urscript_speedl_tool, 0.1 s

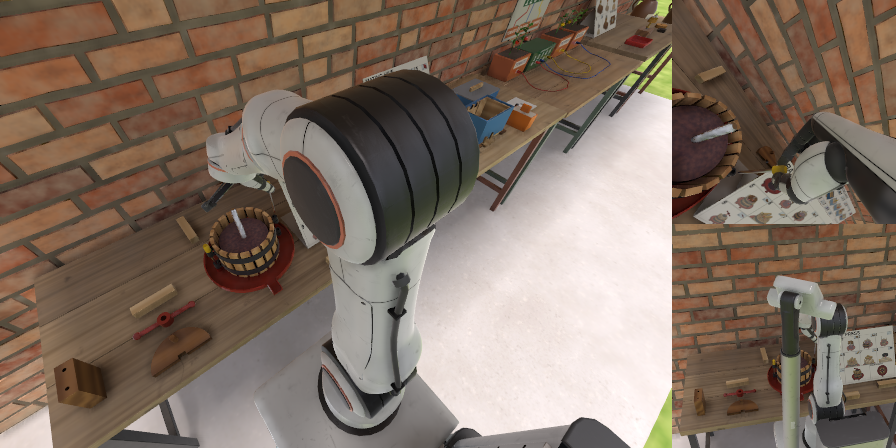R -198 561 604, 35 88 31, -61 -4 79, 0, tips 22 52 176, 23 84 178, 9 64 89, -15 60 80, -31 60 72. Base. Camera 862, 0 77 63, 100 0 0

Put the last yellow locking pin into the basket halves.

speedl(in_tool([0.018, -0.006, 0.022, 0.00, 0.00, 0.00]), a=5)
rq_move(255)
set_thumb([0.000, 0.000, 0.000])
set_index([0.000, 0.000, 0.000])
set_middle([0.000, 0.000, 0.000])
set_ring([0.000, 0.000, 0.000])
set_little([0.000, 0.000, 0.000])
set_base([0.000, 0.000, 0.00])
